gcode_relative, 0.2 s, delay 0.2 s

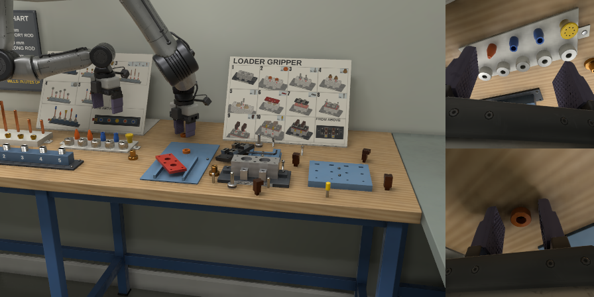R 404 -171 19, 0 0 -100, -1 -100 0, 44. L 200 -11 125, 0 0 -100, 0 -100 0, 94. Base. Camera -745 -1335 573, 71 61 -36, 65 -76 0

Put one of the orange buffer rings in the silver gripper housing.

T1 G91 G1 X0.0 Y0.0 Z0.0 A0.0 B0.0 C0.0 S2.7
